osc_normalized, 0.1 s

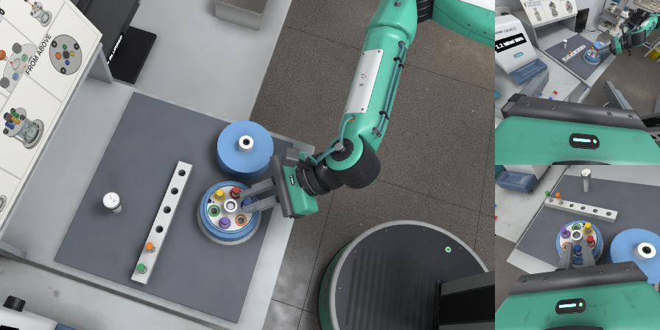R 618 1 81, 71 31 -63, 41 -91 1, 17. L 560 427 268, 43 -80 -43, -88 -47 0, 110. Camera 629 253 909, 1 -36 -93, -97 -21 7

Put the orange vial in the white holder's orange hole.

[-0.003, -0.001, 0.027, 0.000, 0.000, 0.000, 0.50, 0.000, 0.000, 0.000, 0.000, 0.000, 0.000, -1.00]
